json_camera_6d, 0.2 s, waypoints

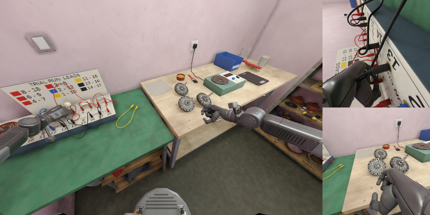R 229 57 605, -67 50 54, 3 -71 70, 12, tips 17 28 106, 18 66 108, 6 43 74, -10 40 66, -22 39 60. L -645 35 714, -58 -9 81, -73 50 -47, 0, tips 16 -36 106, 18 -56 109, 7 -45 63, -10 -43 56, -22 -42 51. Base. Head 0 45. Camera 1459, 0 -70 -71
{"right": {"position": [0.229, 0.057, 0.605], "rotation": [-0.739, -0.488, -0.465, 0.029, -0.712, 0.701], "gripper": 0.012, "thumb": [0.017, 0.028, 0.106], "index": [0.018, 0.066, 0.108], "middle": [0.006, 0.043, 0.074], "ring": [-0.010, 0.040, 0.066], "little": [-0.022, 0.039, 0.060]}, "left": {"position": [-0.645, 0.035, 0.714], "rotation": [0.368, 0.861, 0.351, -0.729, 0.502, -0.465], "gripper": 0.000, "thumb": [0.016, -0.036, 0.106], "index": [0.018, -0.056, 0.109], "middle": [0.007, -0.045, 0.063], "ring": [-0.010, -0.043, 0.056], "little": [-0.022, -0.042, 0.051]}, "base": [0.000, 0.000, 0.000], "head": [-0.001, 0.784]}

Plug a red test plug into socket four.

{"right": {"position": [0.231, 0.057, 0.605], "rotation": [-0.738, -0.488, -0.465, 0.029, -0.713, 0.701], "gripper": 0.012, "thumb": [0.017, 0.028, 0.106], "index": [0.017, 0.066, 0.108], "middle": [0.006, 0.044, 0.075], "ring": [-0.010, 0.040, 0.066], "little": [-0.021, 0.039, 0.059]}, "left": {"position": [-0.647, 0.058, 0.731], "rotation": [0.366, 0.864, 0.347, -0.730, 0.498, -0.468], "gripper": 0.000, "thumb": [0.021, -0.060, 0.089], "index": [0.024, -0.032, 0.089], "middle": [0.006, -0.044, 0.063], "ring": [-0.011, -0.043, 0.056], "little": [-0.021, -0.042, 0.051]}, "base": [0.000, 0.000, 0.000], "head": [-0.002, 0.784]}
